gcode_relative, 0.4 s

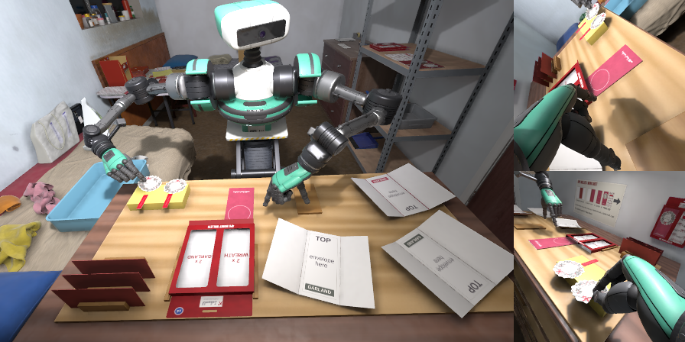R 393 -389 64, 5 56 -83, 83 44 35, 0, tips 15 46 123, 17 55 126, 6 44 67, -10 40 59, -21 39 54. L 536 82 68, 8 4 -100, 0 100 4, 72, tips 15 12 123, 15 -106 124, 6 -44 74, -10 -41 65, -22 -39 59. Base. Camera 1009 19 542, -80 -2 -60, 1 100 -5

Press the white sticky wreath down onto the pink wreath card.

T1 G91 G1 X-0.3 Y0.6 Z5.3
T1 M100 (thumb) -1.4 -12.3 7.2
T1 M100 (index) -1.7 11.6 7.1
T1 M100 (middle) 0.0 0.1 -2.8
T1 M100 (ring) -0.4 1.2 -2.3
T1 M100 (little) -0.3 1.0 -1.3
T2 G91 G1 X0.0 Y0.0 Z0.0 A0.0 B0.0 C0.0 S71.8
